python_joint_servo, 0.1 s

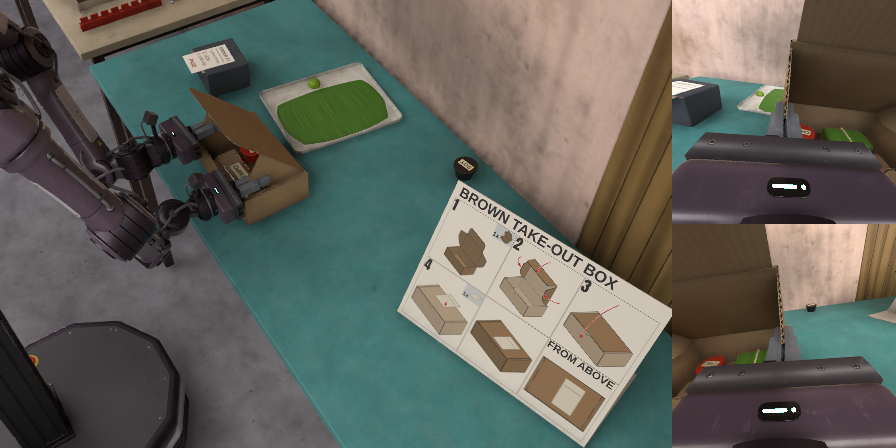R joints 26 21 -104 56 83 -24 -119, 533 -162 106, 100 -6 3, -6 -100 -4, 2. L joints 30 3 -116 42 83 -36 -118, 534 47 104, 100 2 3, 1 -100 3, 2. Torso joints 931. Base. Camera 56 -1154 1254, 36 54 -77, 83 -55 0
right.servo_j([0.462, 0.362, -1.813, 0.980, 1.442, -0.425, -2.085])
right.gripper.move(0.002)
left.servo_j([0.522, 0.061, -2.025, 0.730, 1.449, -0.634, -2.062])
left.gripper.move(0.002)
torso.move(0.931)
base.move(0.000, 0.000, 0.000)

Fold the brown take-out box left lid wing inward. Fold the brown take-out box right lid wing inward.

right.servo_j([0.458, 0.352, -1.810, 0.963, 1.445, -0.426, -2.089])
right.gripper.move(0.000)
left.servo_j([0.525, 0.064, -2.021, 0.734, 1.442, -0.634, -2.057])
left.gripper.move(0.000)
